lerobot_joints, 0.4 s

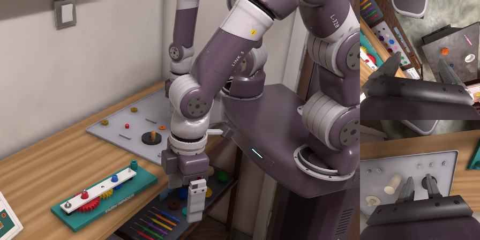R joints 54 4 44 127 6 5 -9, 189 -360 124, 1 0 -100, 77 63 1, 33. L joints -4 11 16 118 0 35 3, 378 168 233, 0 0 -100, 0 100 0, 94. Torso joints 733. Base. Camera 623 717 743, -33 -81 -48, -93 36 5
{"right_j1.pos": 53.6, "right_j2.pos": 4.1, "right_j3.pos": 44.2, "right_j4.pos": 126.5, "right_j5.pos": 6.4, "right_j6.pos": 4.8, "right_j7.pos": -9.3, "right_grip.pos": 35, "left_j1.pos": -3.6, "left_j2.pos": 11.4, "left_j3.pos": 15.6, "left_j4.pos": 117.9, "left_j5.pos": 0.1, "left_j6.pos": 35.3, "left_j7.pos": 3.5, "left_grip.pos": 100, "t1.pos": 733.3, "forward.pos": 0.0, "left.pos": 0.0, "turn_left.pos": 0.0}

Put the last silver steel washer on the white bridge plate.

{"right_j1.pos": 82.5, "right_j2.pos": 8.8, "right_j3.pos": 43.9, "right_j4.pos": 120.9, "right_j5.pos": 1.1, "right_j6.pos": 6.6, "right_j7.pos": -33.5, "right_grip.pos": 35, "left_j1.pos": -3.6, "left_j2.pos": 11.6, "left_j3.pos": 14.7, "left_j4.pos": 118.3, "left_j5.pos": -0.1, "left_j6.pos": 35.4, "left_j7.pos": 3.7, "left_grip.pos": 100, "t1.pos": 731.6, "forward.pos": 0.0, "left.pos": 0.0, "turn_left.pos": 0.0}
